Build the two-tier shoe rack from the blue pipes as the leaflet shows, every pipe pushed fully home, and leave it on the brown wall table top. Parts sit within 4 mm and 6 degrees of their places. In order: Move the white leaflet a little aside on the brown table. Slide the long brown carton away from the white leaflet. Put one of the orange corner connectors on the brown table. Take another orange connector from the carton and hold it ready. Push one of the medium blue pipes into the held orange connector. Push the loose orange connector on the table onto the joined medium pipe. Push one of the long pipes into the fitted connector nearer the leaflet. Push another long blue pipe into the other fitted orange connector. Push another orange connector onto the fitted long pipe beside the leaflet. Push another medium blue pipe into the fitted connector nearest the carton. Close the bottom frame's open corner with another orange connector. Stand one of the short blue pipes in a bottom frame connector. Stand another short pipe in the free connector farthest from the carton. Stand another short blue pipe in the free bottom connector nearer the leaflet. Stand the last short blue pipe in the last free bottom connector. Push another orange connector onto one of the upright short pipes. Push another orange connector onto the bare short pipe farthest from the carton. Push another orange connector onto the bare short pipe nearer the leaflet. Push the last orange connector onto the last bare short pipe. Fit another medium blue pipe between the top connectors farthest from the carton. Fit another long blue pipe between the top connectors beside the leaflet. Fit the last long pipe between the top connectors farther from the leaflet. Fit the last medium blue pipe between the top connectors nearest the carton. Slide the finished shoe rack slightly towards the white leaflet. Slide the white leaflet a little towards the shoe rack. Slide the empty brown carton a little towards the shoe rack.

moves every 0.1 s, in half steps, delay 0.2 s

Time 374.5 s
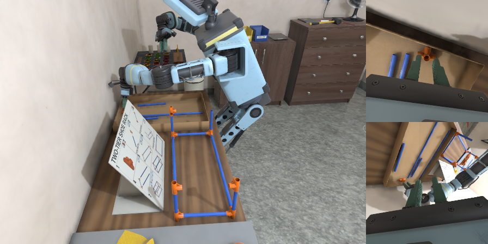C534 R470613622502570429572450452023e501594729 L407679568478597497485500599025e475613518

L499536502
L496526499500498500500
L498514499
hold
hold
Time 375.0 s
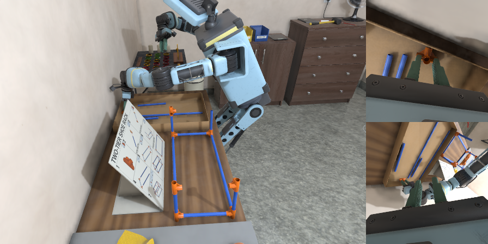C534 R470613622502571429572450452023e501594729 L407687568478597495481501598025e475616520

L500500500500500500474
hold
hold
hold
hold
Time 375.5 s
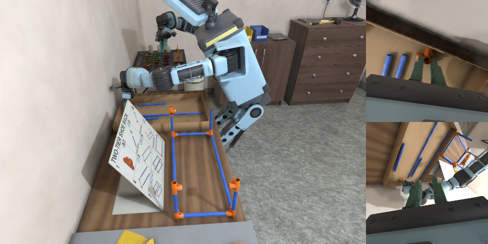C534 R470613622502570429573450452023e501594729 L407686568478597495481500598016e475616520

hold
R494522487500506494500 L501484498
R489546474501512487500 L503460499
R488564463500516483500 L509444505504500500500
R485574460500518483500e473516477 L524446511510502497500e505468470
R488572459501516486500e471512474 L549446523519506495500
